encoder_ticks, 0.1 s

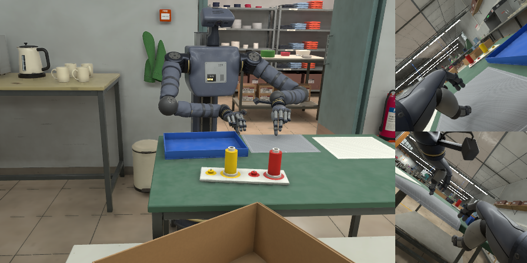R joints 59 16 -106 114 -32 -104 99, 500 15 1, 76 0 -65, 65 0 76, 45, tips 15 17 124, 24 77 125, 6 77 125, -10 41 66, -21 39 60. L joints 46 46 -58 110 9 -42 56, 629 132 46, 55 -20 -81, -76 28 -58, 46, tips 14 -13 125, 24 -73 125, 6 -73 125, -10 -41 66, -21 -39 60. Torso joints 572. Base. Camera 1840 -518 465, -92 23 -31, 23 97 1
2722,2235,846,3343,1684,870,3176,45,15,17,124,24,77,125,6,77,125,-10,41,66,-21,39,60,2573,2575,1389,3303,2153,1575,2684,46,14,-13,125,24,-73,125,6,-73,125,-10,-41,66,-21,-39,60,572,0,0,2048

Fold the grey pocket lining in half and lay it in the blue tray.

2718,2217,852,3316,1687,880,3177,45,15,17,124,24,77,125,6,77,125,-10,41,66,-21,39,60,2519,2636,1430,3354,2115,1614,2719,47,15,-16,124,24,-77,125,6,-77,125,-10,-41,66,-21,-39,59,572,0,0,2048
